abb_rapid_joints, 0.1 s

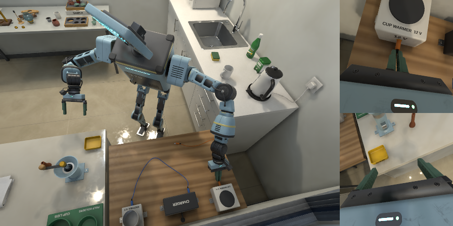R joints 51 64 -20 134 -128 73 33, 499 -296 153, 68 20 -70, 29 -96 1, 110. L joints -30 118 11 78 -105 19 64, 562 663 35, 53 31 -79, 50 -87 0, 5. Torso joints 404. Base. Camera 889 389 1044, -55 -12 -82, -30 95 7
T_ROB_R: MoveAbsJ [51.1,63.9,-19.6,134.0,-128.3,72.9,33.1], vmax, fine, tool0;
T_ROB_R: g_MoveTo 109.9;
T_ROB_L: MoveAbsJ [-29.6,117.6,11.2,78.1,-104.8,19.0,63.6], vmax, fine, tool0;
T_ROB_L: g_MoveTo 5.0;
Set_torso [403.7];
Set_base [0.0,0.0,0.0];

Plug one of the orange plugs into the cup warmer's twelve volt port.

T_ROB_L: MoveAbsJ [-29.4,117.4,11.1,78.4,-105.2,19.1,64.0], vmax, fine, tool0;
T_ROB_L: g_MoveTo 27.0;
